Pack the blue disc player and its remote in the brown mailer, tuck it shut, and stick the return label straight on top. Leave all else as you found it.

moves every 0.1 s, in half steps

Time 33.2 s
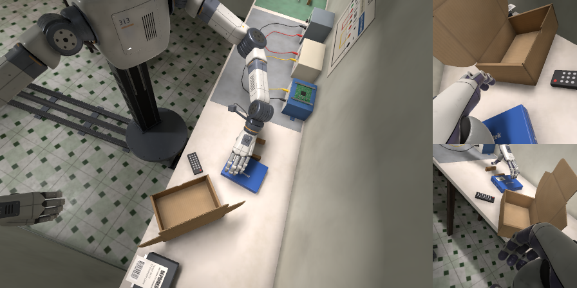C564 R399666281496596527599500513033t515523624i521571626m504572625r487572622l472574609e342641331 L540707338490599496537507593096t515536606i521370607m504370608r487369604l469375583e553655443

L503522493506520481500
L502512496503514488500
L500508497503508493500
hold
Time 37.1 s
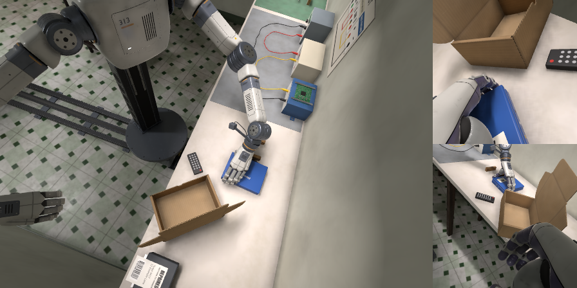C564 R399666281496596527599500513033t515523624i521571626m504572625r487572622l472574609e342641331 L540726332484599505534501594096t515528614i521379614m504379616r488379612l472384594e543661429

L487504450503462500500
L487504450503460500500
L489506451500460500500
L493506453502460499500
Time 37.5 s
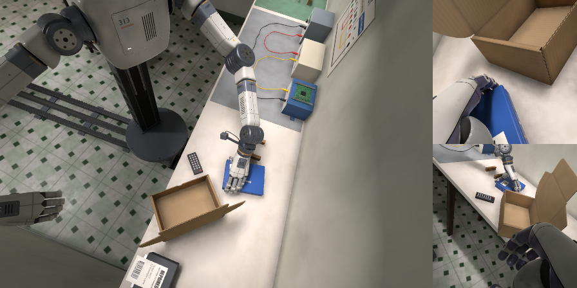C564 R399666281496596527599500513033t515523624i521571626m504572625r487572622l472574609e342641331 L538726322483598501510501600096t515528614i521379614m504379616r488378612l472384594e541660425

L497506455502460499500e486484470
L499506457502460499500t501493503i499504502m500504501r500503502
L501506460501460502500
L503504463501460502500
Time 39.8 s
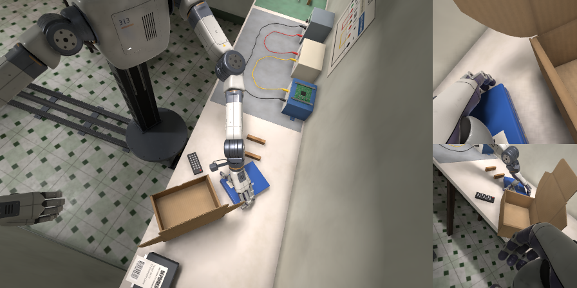C564 R399666281496596527599500513033t515523624i521571626m504572625r487572622l472574609e342641331 L541726305485599491444500583096t514537605i521371608m504370609r488370605l469375583e530656410

hold
Lt501500500
Lt501500500
hold
Lt501500501
Rt505501501i500504500
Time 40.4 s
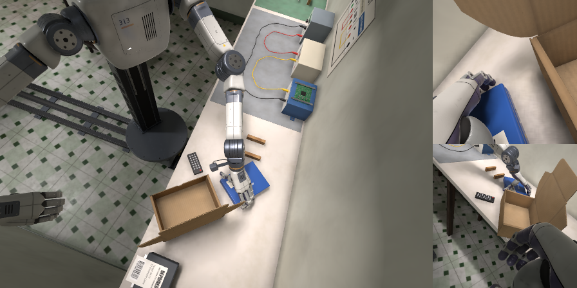C564 R399666281496596527599500513034t515523624i521572626m504572625r487572622l472574609e342641331 L541726305485599491444500583096t515536606i521372608m504370609r488370605l470377586e530656410

Rt529515498i501523499m500513503r500505501l500501500 Lt500499501
Rt548535486i503545492m500536503r499519502l497510499 Lt500499501
Rt545553468i505560476m500566487r497549493l492527494
Rt518560457i504546474m500562477r496560480l489540483
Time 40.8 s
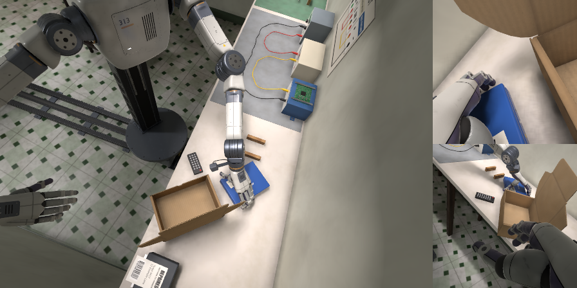C564 R399666281496596527599500513046t569565603i525628611m504626622r485608621l467593606e342641331 L541726305485599491444500583096t515536607i521372608m504370609r488370605l470377585e530656410

Rt494548463i502522483m501540477r496547476l492532482
Rt485528479i500507493r498523483l497517487
Rt491512490i500504496m500506494r499509491l499508493
Rt495504498l499505495
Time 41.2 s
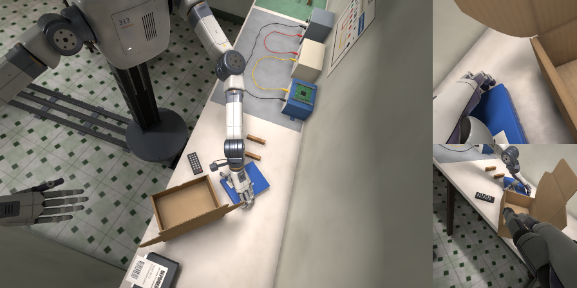C564 R399666281496596527599500513029t558604573i526643598m504652603r482644599l461620588e342641331 L541726305485598491444500583096t516536607i521372608m504370609r488370605l470377585e530656410

R508494504503504500500t497501501r500502498l499504496 L500488500i500499500
R523484508504510502500t498500501 L500466500t499500500
R543470516508518504500t501499500 L503440500498498501500t500498501i501500500m500501500r500501501l500499499e531468509
R562456525512528503500t501500500 L505424504501494504500t500499501i500501501m500501501
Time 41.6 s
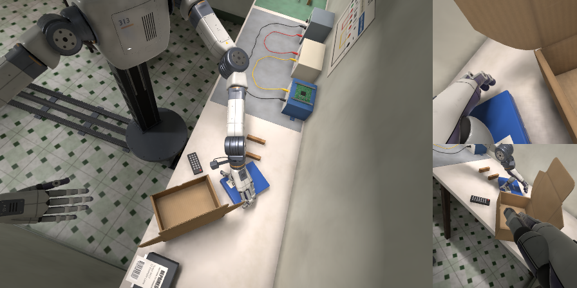C564 R405662283497595531600502504030t556604574i527644597m504653602r482645598l460623585e343641330 L541719305485598490444500583096t515535607i521371608m504371609r488371606l470376585e533653411

R577446531515534504500t499500500 L513428508501486512500t500496504i500505504m500505504r500505504l501503504
R580442533516536506500t499501500 L518450512502478520500t500497504i500505504
R582444532516536506500 L522470514503470525500t500497503i500505504m500505504r500505504l501504505
R584446531518538504500 L525478514503468525500t500497503i500504504m500504504r500504504l501504504
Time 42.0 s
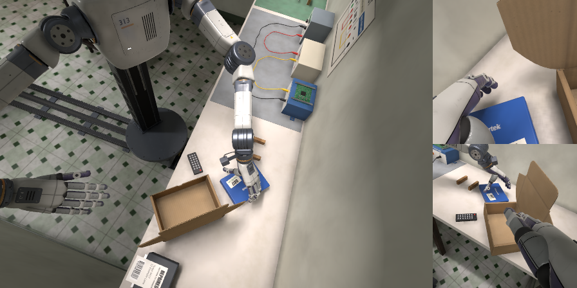C564 R421651291502591541598507481029t556604574i527644597m504653602r482645598l460623585e346640328 L544709307474596488432490572096t515531612i521377612m504376613r488376610l471380590e538648414

R583452529518538504500 L523482515503468525500t500492506i500510508m500510508r500509507l501505504
R583460529518538504500 L523482515501468526500t500493505i500505504m500505504r500505504l501505505
R581470528517536503500 L524482517501468526500t500504496i500507504m500508505r500508505l500505504
R585480525517536503500 L524482517503468528500i500507504l499505504
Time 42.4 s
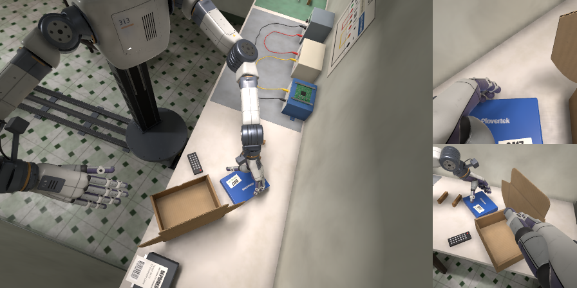C564 R435643296510587549591512460029t556604574i527644597m504653602r482645598l460623585e353642323 L548706310462591483421479558096t515526615i521384618m504383619r488383616l472387596e540648416

R584488521516538506500 L523484518504468526500t500505496i500508505m500506503r500506504
R586496520516538506500 L523484515503468525500t500496503i500501500m500499499l500503502
R584504518518538504500 L524484517503468525500t500497502i500502501m499504502r500504502l500504503e514490512
R584512518518536504500 L522482516501468526500t500492505i500505503m499511504r500506503l500504503
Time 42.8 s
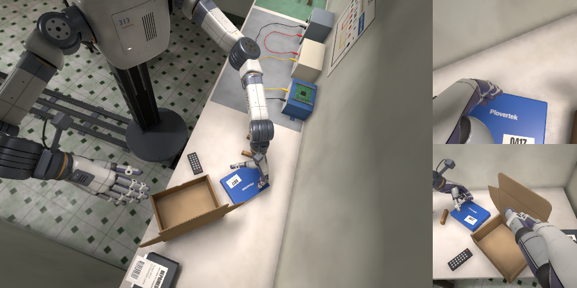C564 R452642300520581555578521441029t556604574i527644597m504653602r482645598l460623585e362644319 L552702313451584475416463539096t515528614i521389621m504387621r488389620l472392600e542647418

R586516517516536506500 L523482518503468525500t500489507i500511504m500511504r500512502l500510506
R586516517516536506500 L523482518503468525500t500489507i500512503m500510502r500511501
R585516515516538506500 L523484518503468525500t500491505i500509501m500512500r500512500l501509504
R583516517516538506500 L523484518501468526500t500488504i500506500m500505500r500505500l500504502
